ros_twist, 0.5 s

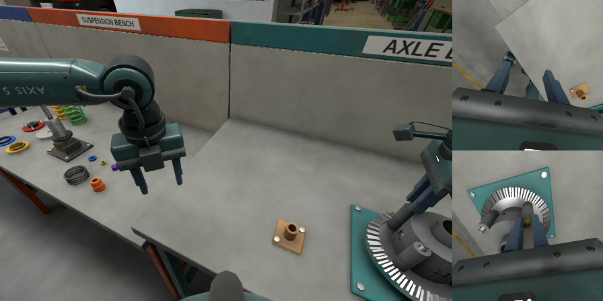R 353 -379 143, 0 0 -100, 90 -44 0, 16. L 385 133 164, 0 0 -100, 36 -93 0, 58. Base. Camera 114 0 476, 77 0 -64, 0 -100 0

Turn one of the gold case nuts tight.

right_twist: {linear: {x: 0.000, y: 0.000, z: 0.000}, angular: {x: 0.00, y: 0.00, z: 0.01}}
right_gripper: {position: 0.031}
left_twist: {linear: {x: 0.000, y: 0.000, z: 0.000}, angular: {x: 0.00, y: 0.00, z: 0.00}}
left_gripper: {position: 0.058}
cmd_vel: {linear: {x: 0.000, y: 0.000}, angular: {z: 0.000}}
